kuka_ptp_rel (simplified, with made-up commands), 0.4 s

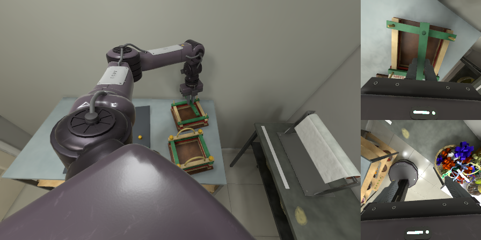R joints 1 137 13 118 -73 47 131, 381 -342 415, 0 0 -100, 0 -100 0, 110. L joints 75 61 -83 66 -82 -4 -13, 515 464 127, 0 -1 -100, 95 -31 0, 16. Torso joints 812. Base. Head 50 52. Camera 103 59 696, 39 47 -79, 77 -64 0

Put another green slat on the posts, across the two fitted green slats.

R: PTP_REL {A1 0.41, A2 -0.03, A3 0.05, A4 0.28, A5 -0.19, A6 0.12, A7 0.08}
L: PTP_REL {A1 8.20, A2 -12.55, A3 -14.55, A4 -13.53, A5 4.09, A6 8.58, A7 -4.11}
L: GRIP(0.0)
